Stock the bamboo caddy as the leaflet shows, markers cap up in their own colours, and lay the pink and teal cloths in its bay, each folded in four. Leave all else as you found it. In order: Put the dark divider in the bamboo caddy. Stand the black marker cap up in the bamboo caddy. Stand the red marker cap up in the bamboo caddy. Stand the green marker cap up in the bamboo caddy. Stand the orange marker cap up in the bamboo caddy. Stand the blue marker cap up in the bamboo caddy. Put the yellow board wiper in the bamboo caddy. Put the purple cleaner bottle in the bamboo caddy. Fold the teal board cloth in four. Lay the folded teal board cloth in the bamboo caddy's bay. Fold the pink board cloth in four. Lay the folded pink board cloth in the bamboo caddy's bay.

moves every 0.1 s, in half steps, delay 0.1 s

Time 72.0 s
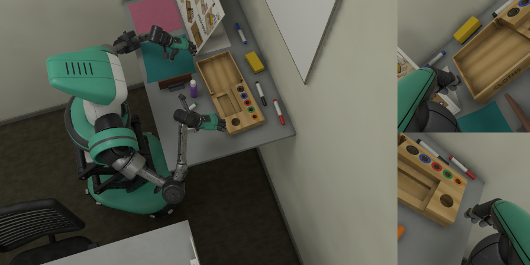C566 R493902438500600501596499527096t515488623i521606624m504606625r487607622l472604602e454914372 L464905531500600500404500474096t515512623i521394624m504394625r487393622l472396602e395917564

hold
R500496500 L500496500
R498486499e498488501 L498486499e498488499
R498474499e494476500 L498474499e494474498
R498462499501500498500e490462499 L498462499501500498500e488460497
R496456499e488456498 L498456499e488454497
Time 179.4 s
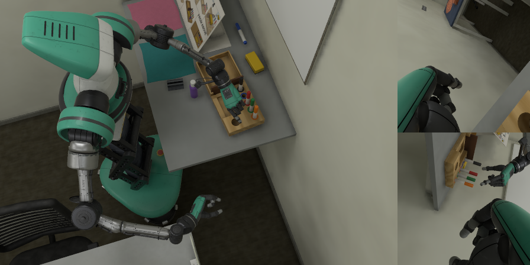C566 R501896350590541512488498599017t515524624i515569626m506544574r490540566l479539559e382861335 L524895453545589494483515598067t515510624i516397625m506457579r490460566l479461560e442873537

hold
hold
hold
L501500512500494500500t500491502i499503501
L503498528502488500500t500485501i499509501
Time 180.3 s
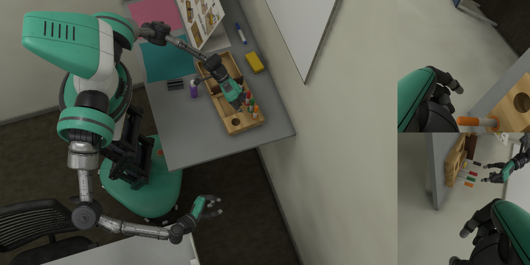C566 R501896350590541512488498599017t515524624i515569626m506544574r490540566l479539559e382861335 L526895465545589504467513594045t515493624i515410625m506457574r490460566l479461560e439873541

L511498616508450501500t500487500i500512500
L513498618508450501500t500490500i500511500
L513498618508450501500t501500500i500503500
L513498618510450501500t501490498i501513498m500500498r500500498l500500498
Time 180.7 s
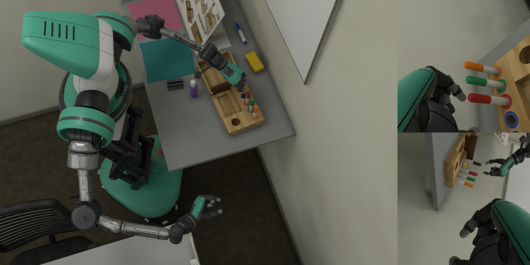C566 R501896350590541512488498599017t515524624i515569626m506544574r490540566l479539559e382861335 L528894489540589523438508578024t515479624i515424625m506457574r490460566l479461560e433872550

L513498618510450501500t500499500i500504500m500499500r501500500l500501500
L513498618510450501500t500501500i500502500m500500501r500500501
L513500618508450503500t500490498i501510498m500500499r500500499l500500499
L515500618508452501500t500500501i500501500m500500501r499500500l500499500
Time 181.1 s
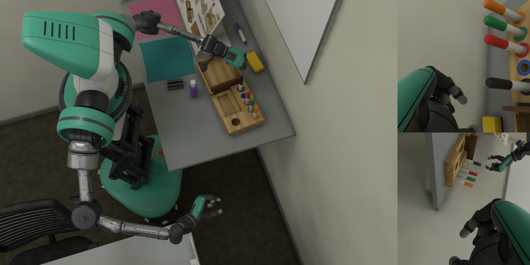C566 R501896350590541512488498599017t515524624i515569626m506544574r490540566l479539559e382861335 L530894514528587539415504552020t515478624i515429625m506457574r490460566l479461559e429870554

L515508616508452501500t501492499i501508499m500500499r500500499l500499499
L518520613510454501500t500506501i499494501m500500501r500500501l500500501
L518534609508456503500m500500501
L521546605508460501500i499495501
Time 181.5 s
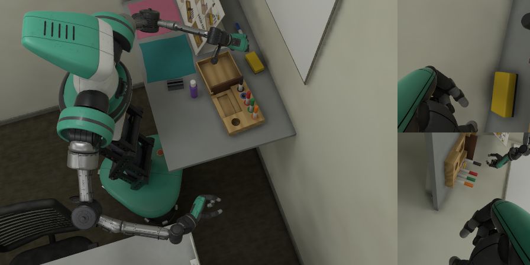C566 R501896350590541512488498599017t515524624i515569626m506544574r490540566l479539559e382861335 L532896534515586549404502526011t516472624i516434625m506457573r490460565l478461559e428869556

L523556603508462501500
L523562601508462501500
L523566599506462501500
L523566599506464501500
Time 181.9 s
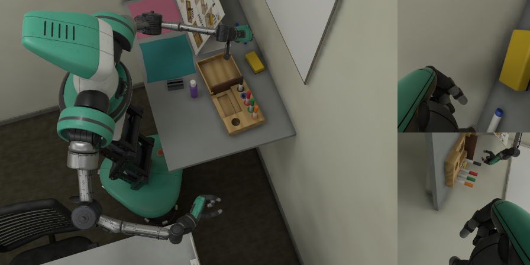C566 R501896350590541512488498599017t515524624i515569626m506544574r490540566l479539559e382861335 L536906556499584555400500499019t515477624i515429626m506457574r490460566l478461559e431870553

L522566591506468501500
L519566579506472499500
L514562558506480499500
L510554537504486498500
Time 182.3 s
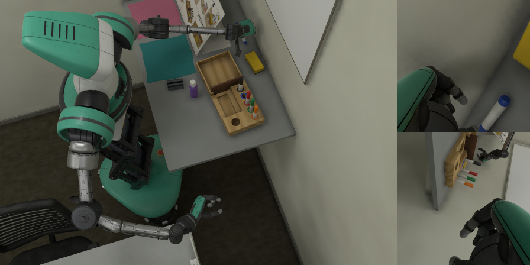C566 R501896350590541512488498599017t515524624i515569626m506544574r490540566l479539559e382861335 L540921576484582556404500473019t515477624i515429626m506457574r490460566l478461559e439870546

L504540519
L502526504
L500512500
L500504498500500500500
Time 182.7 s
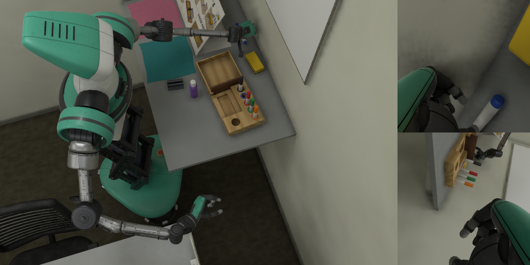C566 R501896350590541512488498599017t515524624i515569626m506544574r490540566l479539559e382861335 L541928579482581556405500469019t515477624i515429626m506457574r490460566l478461559e443869542

hold
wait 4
L502500498
hold
hold
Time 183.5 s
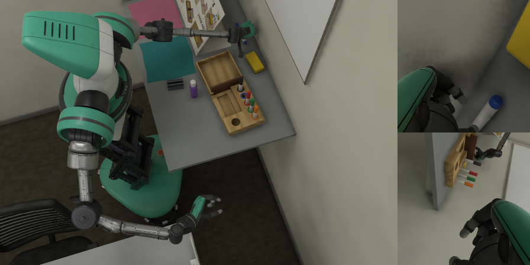C566 R501896350590541512488498599017t515524624i515569626m506544574r490540566l479539559e382861335 L541928579482581556405500469019t515477624i515429626m506457574r490460566l478461559e444869541

hold
hold
L498504500
L496508498
L494510497500498500500
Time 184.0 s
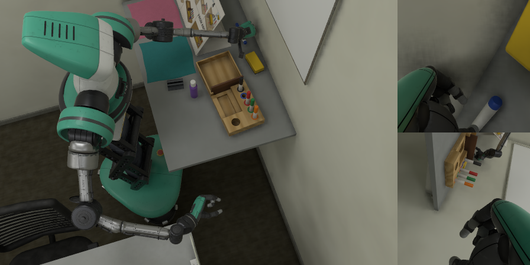C566 R501896350590541512488498599017t515524624i515569626m506544574r490540566l479539559e382861335 L541929579482581556405500469019t515477624i515429626m506457574r490460566l478461559e444869541

L494510495
L496510498
L498512500
L500512500
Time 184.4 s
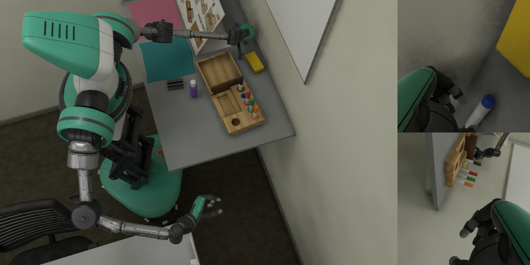C566 R501896350590541512488498599017t515524624i515569626m506544574r490540566l479539559e382861335 L540931578481581556405500468019t515477624i515429626m506457574r490460566l478461559e444870540

L500512500
L502510500
L500512502
L500512500
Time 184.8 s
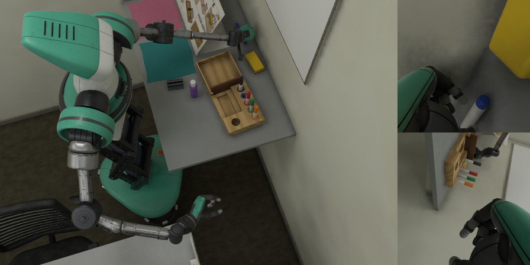C566 R501896350590541512488498599017t515524624i515569626m506544574r490540566l479539559e382861335 L540934578481581556405500468019t515477624i515429626m506457574r490460566l478461559e444870539

L498512500
L500512500
L500512500
L500512500
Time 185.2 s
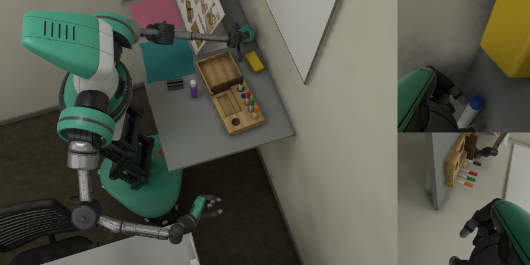C566 R501896350590541512488498599017t515524624i515569626m506544574r490540566l479539559e382861335 L540936578481581556405500468019t515477624i515429626m506457574r490460566l478461559e445870538

L500510500
L500498500
hold
hold
